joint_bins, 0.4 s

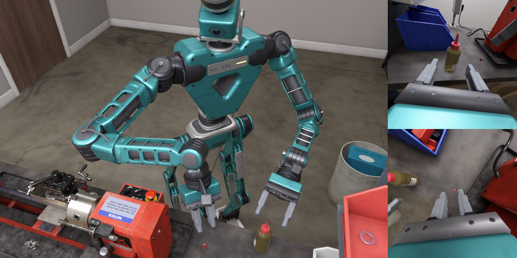R joints 65 61 -64 115 -116 87 52, 473 -276 108, 34 -3 -94, -4 -100 2, 28. L joints 35 18 -54 96 -138 29 -4, 518 -88 70, 53 -79 -29, -83 -56 1, 67. Torso joints 215. Camera 863 -481 826, -69 31 -66, 43 90 -2

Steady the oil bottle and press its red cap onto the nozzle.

113 124 121 118 112 111 136 76 128 128 128 128 128 128 128 182 128
